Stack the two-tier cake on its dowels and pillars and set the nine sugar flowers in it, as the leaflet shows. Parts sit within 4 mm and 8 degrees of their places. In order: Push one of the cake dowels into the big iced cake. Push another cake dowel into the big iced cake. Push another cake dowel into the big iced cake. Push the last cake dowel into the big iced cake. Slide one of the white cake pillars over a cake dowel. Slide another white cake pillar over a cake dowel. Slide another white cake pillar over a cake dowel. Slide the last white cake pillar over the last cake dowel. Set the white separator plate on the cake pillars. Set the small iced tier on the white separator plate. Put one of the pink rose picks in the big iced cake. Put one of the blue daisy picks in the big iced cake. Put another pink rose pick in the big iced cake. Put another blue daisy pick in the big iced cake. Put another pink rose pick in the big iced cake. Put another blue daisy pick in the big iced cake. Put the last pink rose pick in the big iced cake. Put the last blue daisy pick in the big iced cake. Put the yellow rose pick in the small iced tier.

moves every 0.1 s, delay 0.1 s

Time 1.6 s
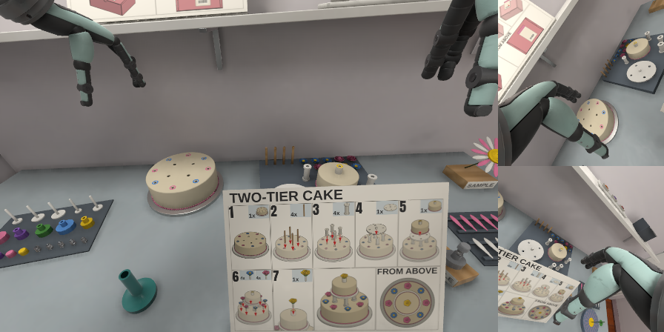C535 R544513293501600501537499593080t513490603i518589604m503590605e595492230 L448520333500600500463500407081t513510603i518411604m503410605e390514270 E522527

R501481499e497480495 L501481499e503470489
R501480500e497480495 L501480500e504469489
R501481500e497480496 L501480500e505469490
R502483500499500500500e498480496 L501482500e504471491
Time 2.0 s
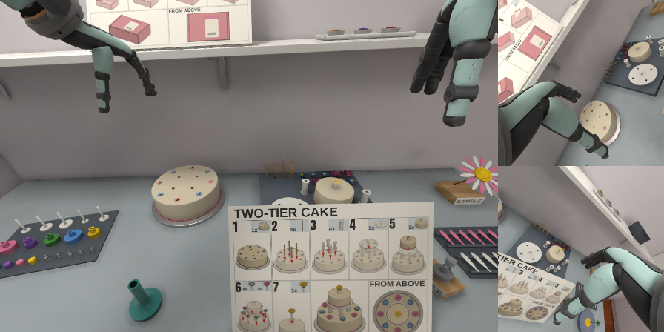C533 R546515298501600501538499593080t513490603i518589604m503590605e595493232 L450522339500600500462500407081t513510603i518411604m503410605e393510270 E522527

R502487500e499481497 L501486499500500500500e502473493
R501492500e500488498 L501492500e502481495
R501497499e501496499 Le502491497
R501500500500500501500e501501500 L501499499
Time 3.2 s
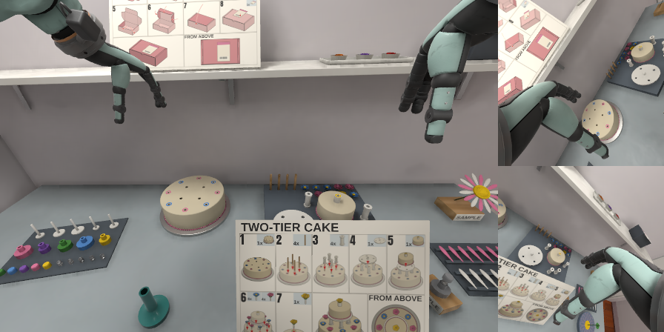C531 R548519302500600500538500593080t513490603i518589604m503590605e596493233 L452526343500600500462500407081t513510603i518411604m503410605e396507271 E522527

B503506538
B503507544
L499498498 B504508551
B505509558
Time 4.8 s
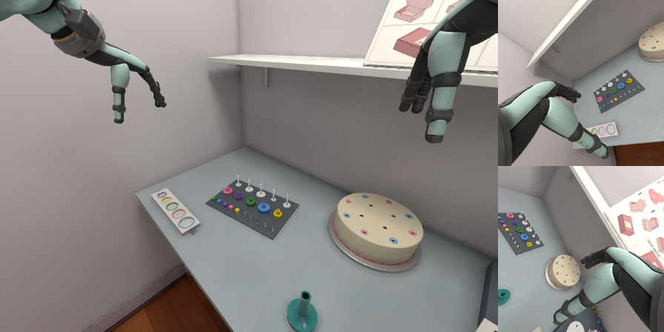C531 R548519302500600500538500593080t513490603i518589604m503590605e597493230 L452526343500600500462500407081t513510603i518411604m503410605e398507272 E522527

B506511569
B506510564
B505509560
B504509554
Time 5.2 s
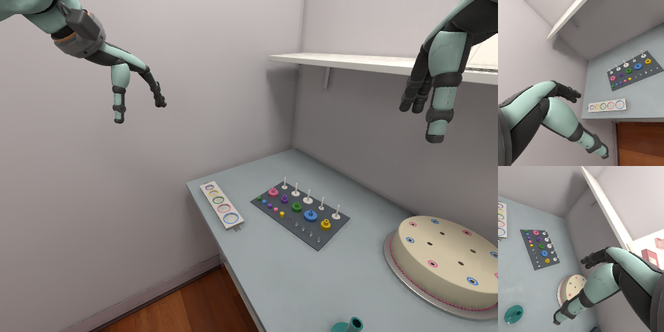C531 R548519302500600500538500593080t513490603i518589604m503590605e597493231 L452526343500600500462500407081t513510603i518411604m503410605e398507271 E522527

B504508547
B504506540
B503505533
B502504525
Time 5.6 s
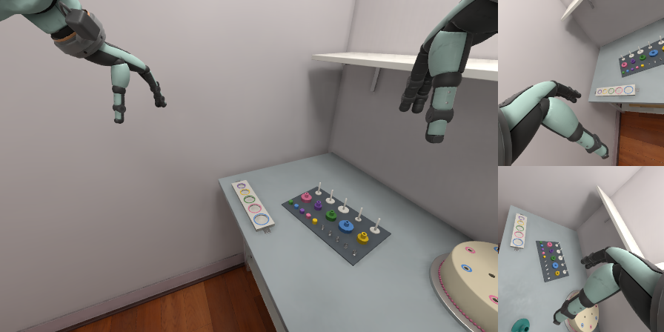C531 R548519302500600500538500593080t513490603i518589604m503590605e597493232 L452526343500600500462500407081t513510603i518411604m503410605e397507270 E522527

B501502517
B501501509
hold
hold
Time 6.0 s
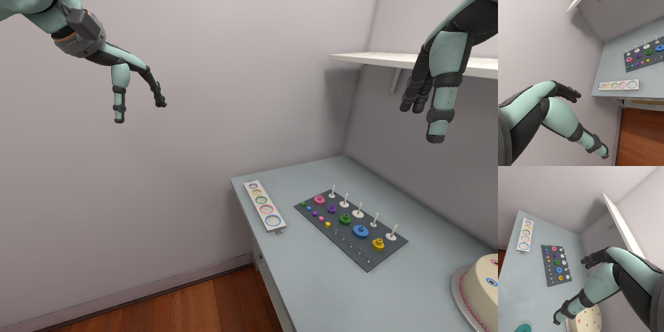C531 R548519302500600500538500593080t513490603i518589604m503590605e596493234 L452526343500600500462500407081t513510603i518411604m503410605e396507270 E522527

hold
hold
hold
E494500
E476500
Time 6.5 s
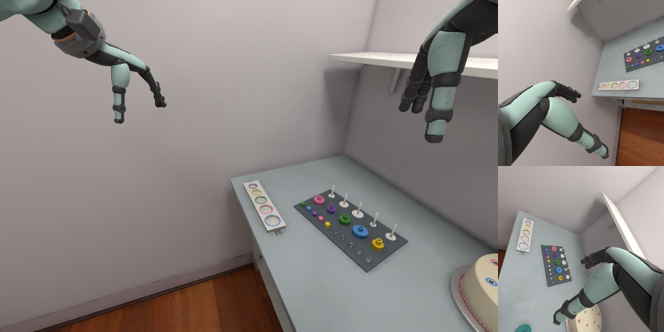C531 R548519302500600500538500593080t513490603i518589604m503590605e596493234 L452526343500600500462500407081t513510603i518411604m503410605e396507270 E522527

E448500
E417500
E388500
E365500
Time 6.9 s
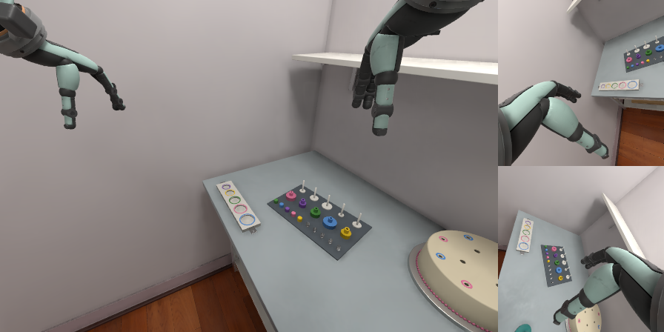C531 R533519309500600500520500598080t513490603i518589604m503590605e592493251 L430526332500600500480500402081t513510603i518411604m503410605e389507249 E511527

E350500
E342500
E344501
E354501
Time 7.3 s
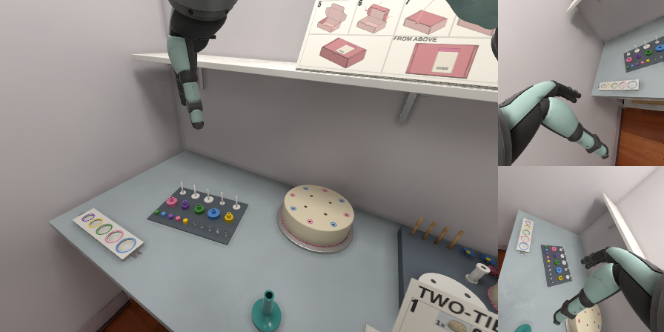C531 R476519312500600500459500591080t513490603i518589604m503590605e559493299 L380526270500600500541500409081t513510603i518411604m503410605e395507179 E475527

E373500
E399500
E431500
hold
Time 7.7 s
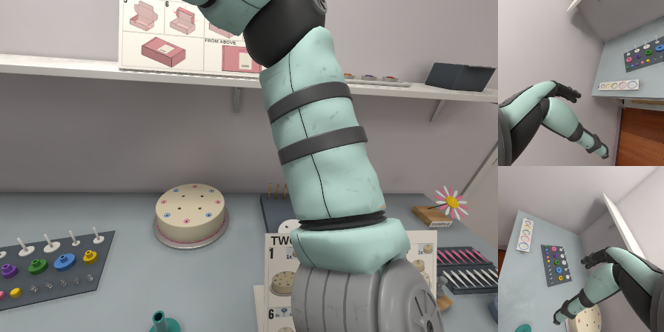C529 R431520283500600500415500553080t513490603i518589604m503590605e507494318 L375527195500600500585500447081t513510603i518411604m503410605e437507127 E442527

hold
hold
hold
hold
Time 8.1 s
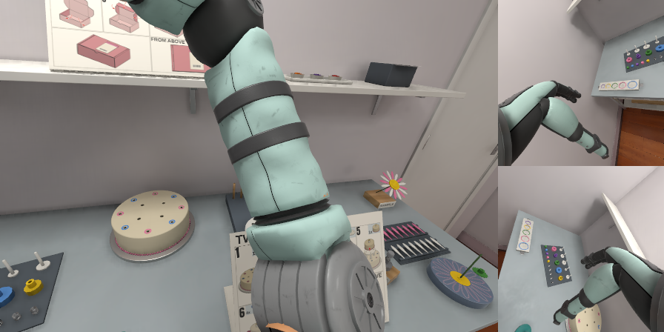C529 R424520273500600500409500542080t513490603i518589604m503590605e495494318 L379527179500600500591500459081t513510603i518411604m503410605e450508120 E434527

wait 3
R501500500498501500500
R501503498494502500500e500503504
R501507496488503499500e501504507
R500510494482504499500e501506509
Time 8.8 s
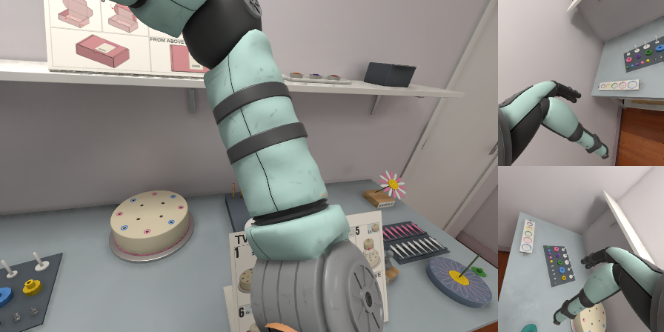C529 R424522272500600493410503543080t513490603i518589604m503590605e494494319 L379527178500600500591500459081t513510603i518411604m503410605e451508120 E434527

R500511491477507498500e502509512
R500512488471510496500e502511514
R500510485465513494500e503512515
R500506484459517492500e505514518
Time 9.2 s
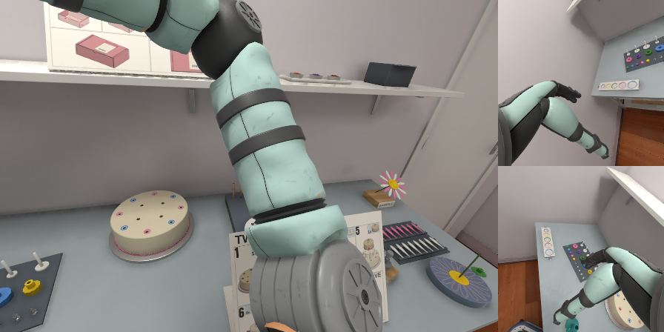C529 R423527265501586449418530549080t513490603i518589604m503590605e496499325 L379527178500600500591500459081t513510603i518411604m503410605e451508120 E434527

R499501484453522488500e506517520
R497494487447527483500e508518520
R493487493442531479500e510520521
R487481504438535474500e512521521
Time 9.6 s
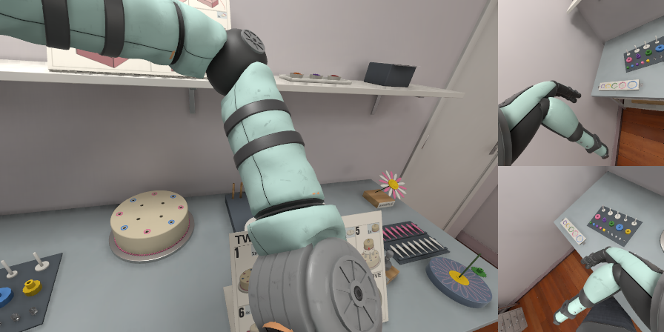C529 R420524257483526405450581531080t513490603i518589604m503590605e500507334 L380527178500600500591500459081t513510603i518411604m503410605e451508120 E434527

R482480518435537468500e514521520
R477483533432539463500e514522519
R473490549430541460500e517521518
R474502564428541459500e519521516
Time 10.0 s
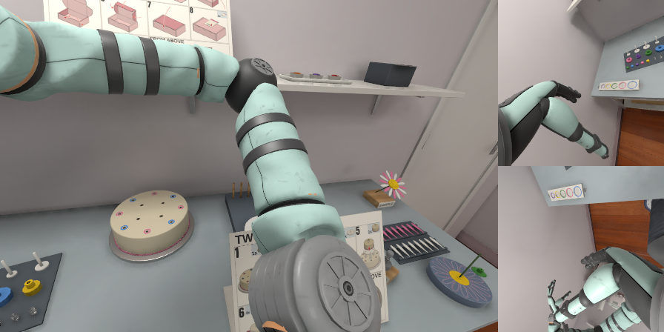C529 R408515272426464443496586449080t513490603i518589604m503590605e506516342 L380527178500600500591500459081t513510603i518411604m503410605e451508119 E434527

R478517575426541459500
R485533580427541460500
R495548581428542462500
R508560577431543465500e521514508
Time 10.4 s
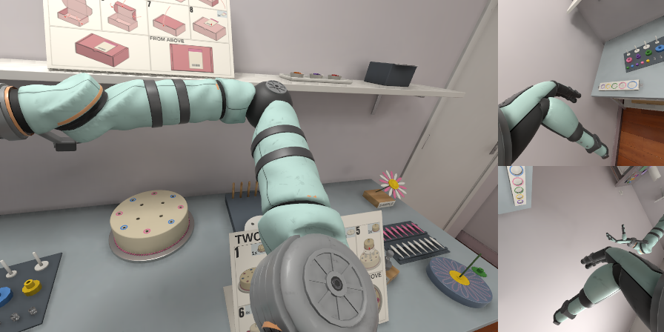C529 R400527305402496521479509403080t513490603i518589604m503590605e514522346 L380527178500600500591500459081t513510603i518411604m503410605e451508119 E434527

R521567568435544469500
R532568557441545473500
R540568546448544475500
R544562535456542478500
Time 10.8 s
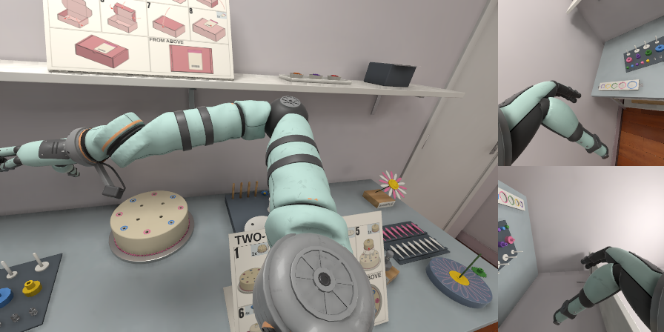C529 R411560334443571542418458460080t513490603i518589604m503590605e523529349 L379527178500600500591500459081t513510603i518411604m503410605e450508119 E434527

R546554525463539480500
R545545516470535483500
R541536510476530485500
R535527506482525488500
